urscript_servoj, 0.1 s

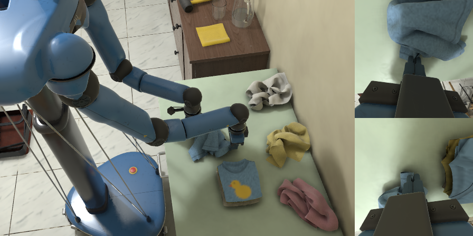R joints -12 24 64 0 -89 14, 570 -115 844, 0 0 -100, -5 -100 0, 5. L joints -35 8 88 0 -96 12, 414 -15 846, 0 0 -100, -39 -92 0, 5. Torso joints 765. Base. Camera 297 -897 2172, 4 58 -81, 99 -13 -5
servoj([-0.2012, 0.4238, 1.1211, 0.0032, -1.5454, 0.2492]) # right
rq_move(241) # right
servoj([-0.6033, 0.1327, 1.5390, 0.0009, -1.6687, 0.2008]) # left
rq_move(240) # left
set_torso([0.765])
set_base([0.000, 0.000, 0.0000])

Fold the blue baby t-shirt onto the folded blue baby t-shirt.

servoj([-0.2066, 0.4171, 1.2132, 0.0018, -1.6232, 0.3159]) # right
rq_move(254) # right
servoj([-0.5857, 0.1247, 1.6277, -0.0032, -1.7434, 0.1302]) # left
rq_move(254) # left
set_base([0.000, 0.000, 0.0005])
